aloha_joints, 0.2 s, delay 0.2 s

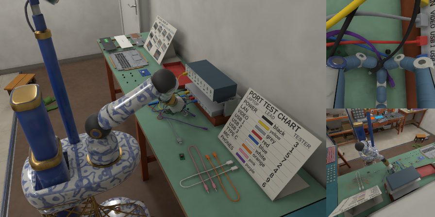R joints 21 52 55 121 43 -32 -15, 563 244 821, 59 36 -73, 76 -55 34, 12, tips 0 -16 133, 11 8 132, -10 8 131. Torso joints 473. Base. Camera 26 -916 1722, 27 77 -57, 94 -35 -3
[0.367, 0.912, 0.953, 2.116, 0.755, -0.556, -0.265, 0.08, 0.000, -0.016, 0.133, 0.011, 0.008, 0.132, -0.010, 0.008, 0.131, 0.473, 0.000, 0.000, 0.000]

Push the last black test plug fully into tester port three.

[0.408, 0.756, 0.883, 2.152, 0.877, -0.340, -0.379, 0.00, 0.000, -0.010, 0.130, 0.006, 0.004, 0.128, -0.006, 0.004, 0.128, 0.473, 0.000, 0.000, -0.001]
